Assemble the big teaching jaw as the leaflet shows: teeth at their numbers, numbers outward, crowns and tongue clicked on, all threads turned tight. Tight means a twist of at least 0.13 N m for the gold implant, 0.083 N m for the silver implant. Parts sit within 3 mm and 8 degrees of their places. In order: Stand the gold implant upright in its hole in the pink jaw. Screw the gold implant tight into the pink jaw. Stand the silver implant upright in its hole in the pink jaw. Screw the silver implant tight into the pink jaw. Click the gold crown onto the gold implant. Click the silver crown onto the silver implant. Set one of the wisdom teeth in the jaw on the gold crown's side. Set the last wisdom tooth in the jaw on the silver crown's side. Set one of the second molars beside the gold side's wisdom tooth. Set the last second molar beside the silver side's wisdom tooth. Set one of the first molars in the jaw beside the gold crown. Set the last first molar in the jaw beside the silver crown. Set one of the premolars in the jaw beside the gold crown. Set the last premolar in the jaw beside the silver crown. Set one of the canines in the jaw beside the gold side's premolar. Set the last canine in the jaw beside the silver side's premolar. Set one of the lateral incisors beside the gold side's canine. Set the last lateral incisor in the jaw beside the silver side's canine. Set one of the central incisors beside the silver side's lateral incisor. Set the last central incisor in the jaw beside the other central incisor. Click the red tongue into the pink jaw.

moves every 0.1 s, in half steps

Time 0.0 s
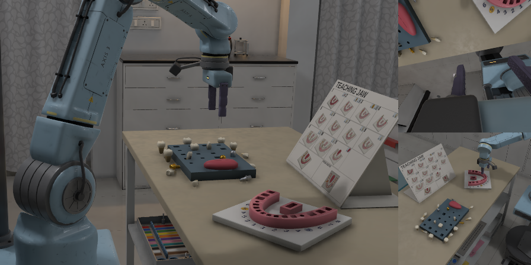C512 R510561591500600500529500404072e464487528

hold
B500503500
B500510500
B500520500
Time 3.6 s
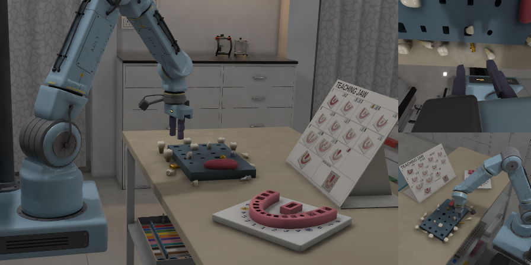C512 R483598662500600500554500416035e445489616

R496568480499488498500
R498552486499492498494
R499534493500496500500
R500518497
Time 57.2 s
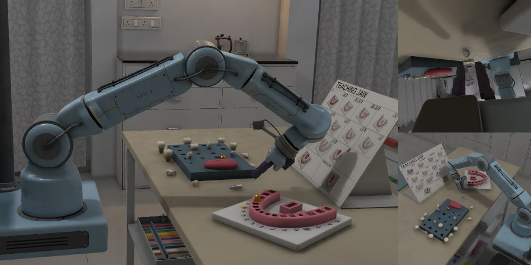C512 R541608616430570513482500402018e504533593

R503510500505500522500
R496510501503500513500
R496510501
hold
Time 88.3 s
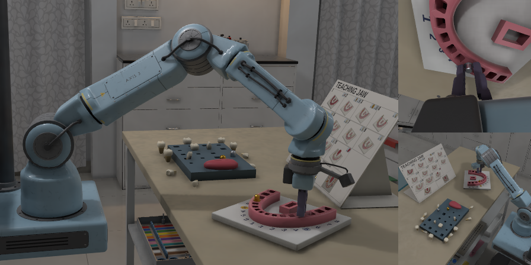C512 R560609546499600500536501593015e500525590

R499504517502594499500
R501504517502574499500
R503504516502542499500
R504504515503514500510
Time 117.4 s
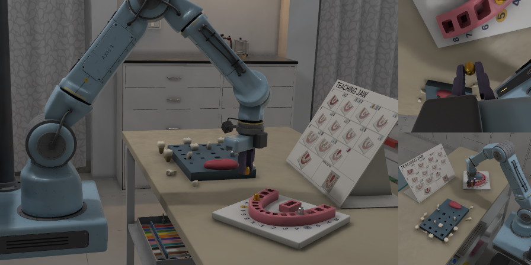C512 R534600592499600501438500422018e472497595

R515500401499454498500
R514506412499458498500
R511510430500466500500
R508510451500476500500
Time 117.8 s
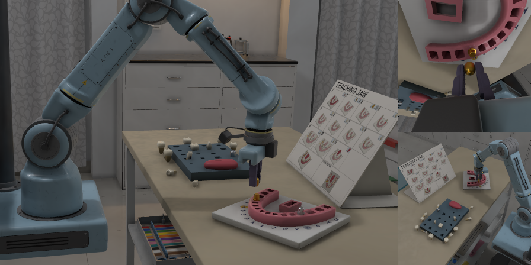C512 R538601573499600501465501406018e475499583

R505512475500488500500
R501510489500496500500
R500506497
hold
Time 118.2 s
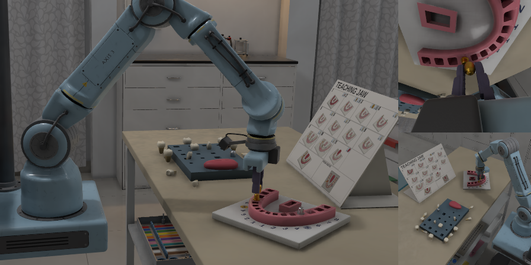C512 R538603570499600501470501404018e477500581

hold
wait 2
R500502503499500498490
R501504507
R502506509
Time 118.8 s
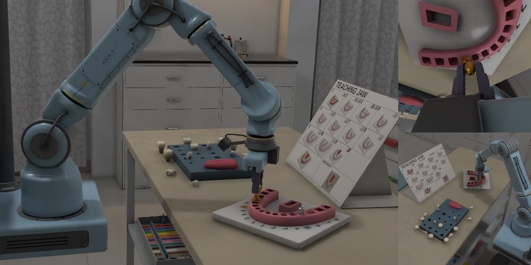C512 R538603570500600500470500404018e477500581

R501508507
R501508507499500498500
R501508507
R501508504
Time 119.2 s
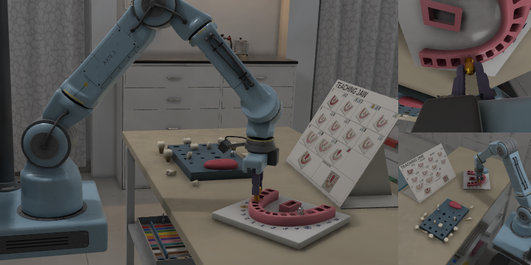C512 R538605572501600500470500404017e478500583

R500510500
R500514500
R500514500
R501508502
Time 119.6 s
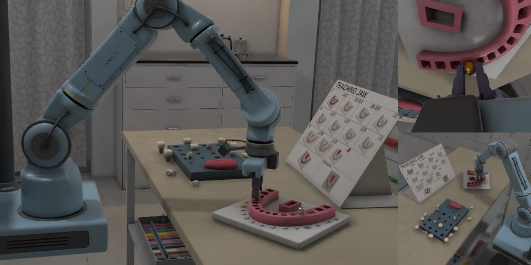C512 R538607572501600500470500404017e479501582

R500510500
R500510500
R500512500
hold
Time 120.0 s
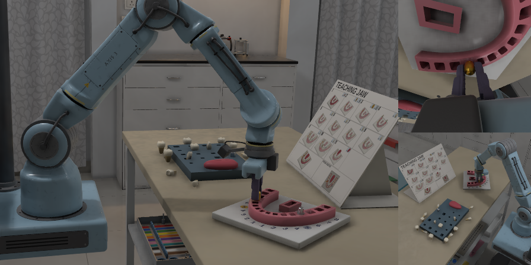C512 R538608572501600499470500405017e479501582

R500500500
R501500502
hold
hold
hold
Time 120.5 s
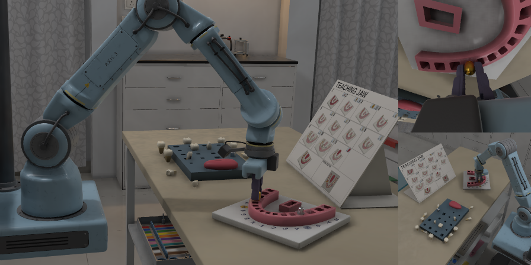C512 R538608572500600500470500405017e479502582

hold
R501498502
R501494502
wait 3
R501494504500498500510
R501494504500498500507
hold
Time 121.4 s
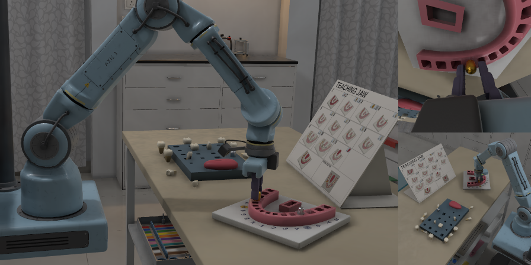C512 R538607573500600500471500404025e479501583

hold
hold
hold
R500494500
R500486503
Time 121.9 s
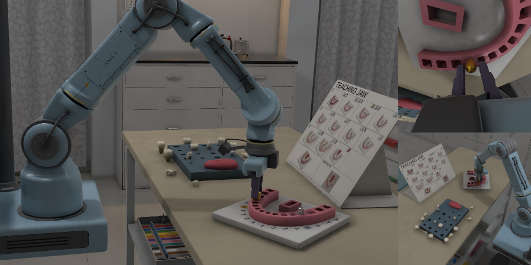C512 R538606573500600500471500404025e479501583

R499478511500496500500
R498474525500490500500
R495474546500478500500
R492478565500470500500
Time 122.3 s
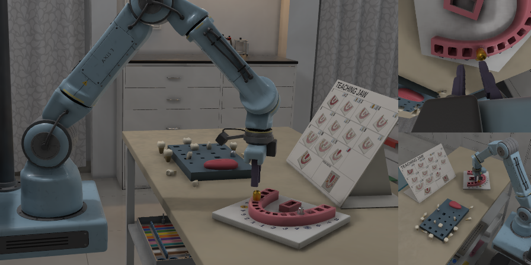C512 R538601580500600500482500402025e475498585

R490484584500462500500
R489490598500456500500
R488496607500452500500
R487498605500452500500
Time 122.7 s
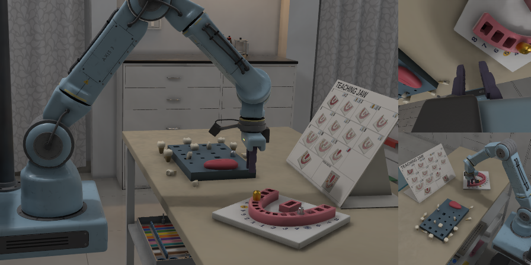C512 R535599601501600500516500401025e472497591

R487496605500452500500
R489494604500452500500
R490496608500452500500
R490496606500452500500
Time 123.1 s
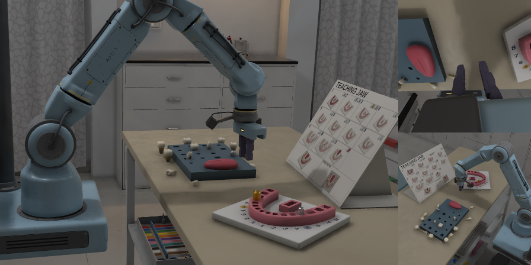C512 R532598624501600500550500413025e471497599

R488496607500452500500
R487496605500452500500
R489496604500454500500
R489496604501452502500
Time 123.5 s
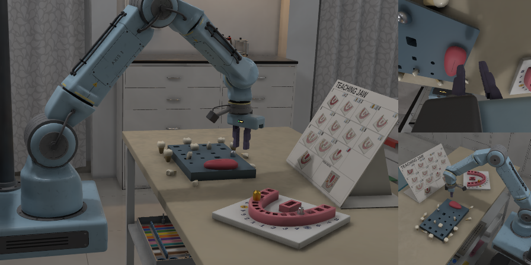C512 R529597647500600500578500437025e473501607

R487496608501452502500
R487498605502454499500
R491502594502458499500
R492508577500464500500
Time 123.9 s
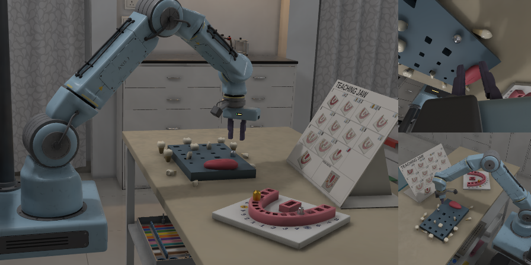C512 R527597669500600501594500467025e475506617

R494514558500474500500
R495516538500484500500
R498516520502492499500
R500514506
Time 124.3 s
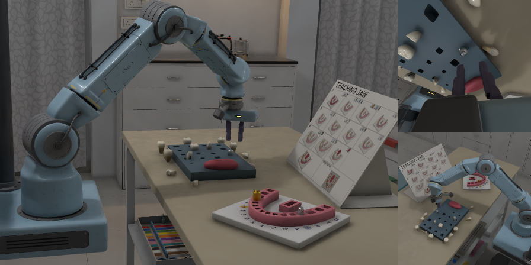C512 R526600676500600501597500477025e478511622

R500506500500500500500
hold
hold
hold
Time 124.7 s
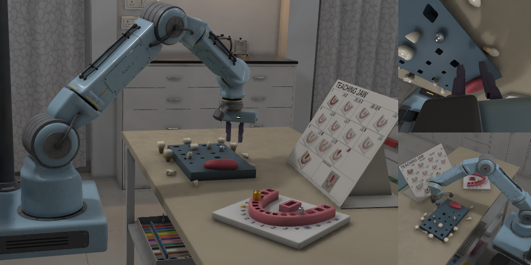C512 R526601676500600500597500477025e478511622

hold
R495498507
R490494516
R482490531
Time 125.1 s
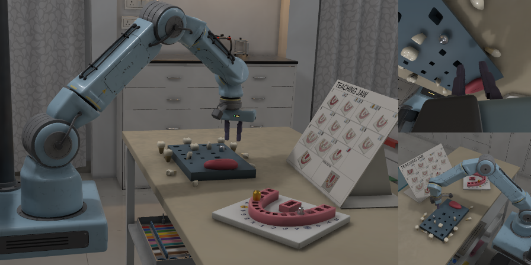C512 R524600678500600500597500477025e477511623

R475488542
R472490547
R471496546501502502500
R479504537
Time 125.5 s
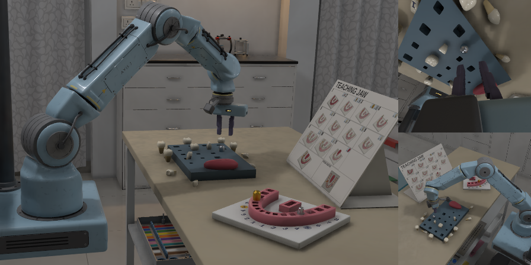C512 R518598688500600501597500476025e474512628

R487510524
R493512511
R498510504
hold
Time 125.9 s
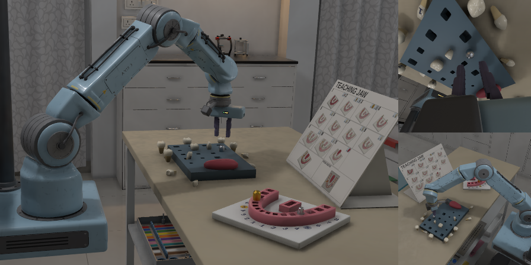C512 R517601690500600501597500476025e474513631

hold
hold
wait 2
R500508500
R500516500
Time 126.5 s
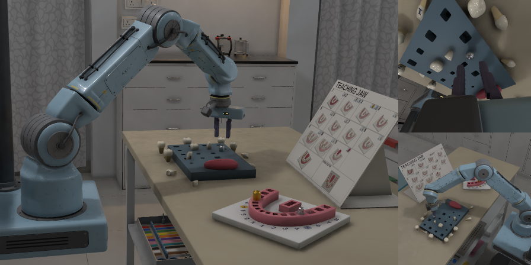C512 R517602690500600501597500476025e475514631

R500526500499500498500
R500534500
R500536500
R500534500
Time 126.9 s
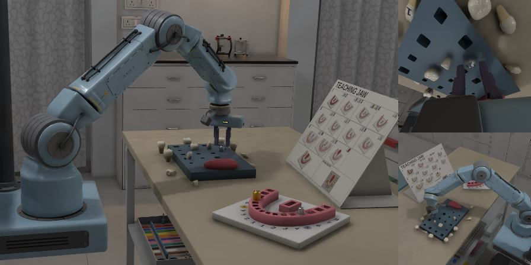C512 R517609690500600500597500476025e476516632

R500524500
R500516500
R502508499
R504502499
